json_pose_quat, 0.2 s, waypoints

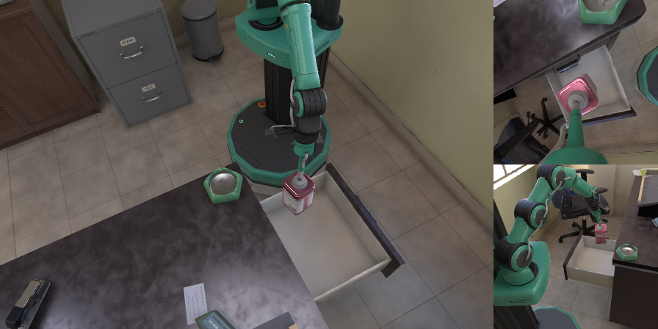R 425 471 818, 25 16 -96, -59 -76 -28, 0. Camera 804 737 1670, -32 -43 -84, -71 70 -8
{"arm": {"position": [0.425, 0.471, 0.818], "rotation": [0.119, -0.933, 0.329, -0.090], "gripper": 0.000}}

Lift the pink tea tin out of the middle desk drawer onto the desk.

{"arm": {"position": [0.428, 0.471, 0.873], "rotation": [0.130, -0.932, 0.322, -0.098]}}
